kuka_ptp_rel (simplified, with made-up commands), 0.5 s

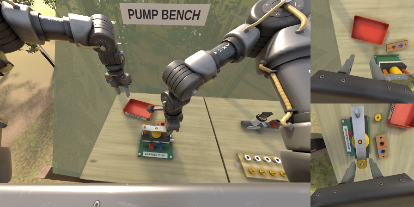R joints 112 6 -107 130 -65 7 119, 358 -65 194, 0 0 -100, 100 7 0, 39. L joints 117 21 -115 101 -71 22 149, 527 171 257, 0 0 -100, -33 -94 0, 46. Torso joints 777. Base. Head 0 50. Camera 127 0 648, 64 0 -77, 0 -100 0

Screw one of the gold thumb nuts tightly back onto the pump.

R: PTP_REL {A1 -0.20, A2 0.19, A3 -0.16, A4 -0.14, A5 0.17, A6 0.01, A7 -60.29}
L: PTP_REL {A1 -0.12, A2 -0.04, A3 -0.04, A4 -0.03, A5 0.06, A6 -0.10, A7 0.01}
SET_torso({t1 1.0})
